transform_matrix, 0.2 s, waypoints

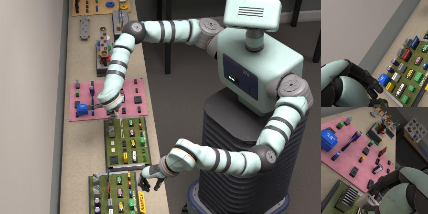R 529 -266 895, -2 -1 -100, -66 -75 2, 8, tips 13 29 104, 20 50 105, 5 50 105. L 681 201 1024, 0 0 -100, -71 70 0, 10, tips 13 -28 105, 18 -51 105, 4 -51 106. Base. Camera 1195 930 2160, -44 -59 -67, -80 60 0
right matrix: 0.754 -0.657 -0.019 0.529 -0.657 -0.754 -0.013 -0.266 -0.006 0.022 -1.000 0.895; gripper: 0.008; thumb: 0.013 0.029 0.104; index: 0.020 0.050 0.105; middle: 0.005 0.050 0.105
left matrix: -0.704 -0.711 0.000 0.681 -0.711 0.704 0.002 0.201 -0.002 0.001 -1.000 1.024; gripper: 0.010; thumb: 0.013 -0.028 0.105; index: 0.018 -0.051 0.105; middle: 0.004 -0.051 0.106
base: 0.000 0.000 0.000

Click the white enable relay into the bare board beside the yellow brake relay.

right matrix: 0.917 -0.400 -0.015 0.536 -0.400 -0.916 -0.018 -0.242 -0.007 0.023 -1.000 0.896; gripper: 0.000; thumb: 0.014 0.043 0.100; index: 0.019 0.044 0.103; middle: 0.005 0.044 0.103
left matrix: -0.704 -0.711 0.001 0.681 -0.711 0.704 0.003 0.201 -0.003 0.001 -1.000 1.024; index: 0.018 -0.051 0.106
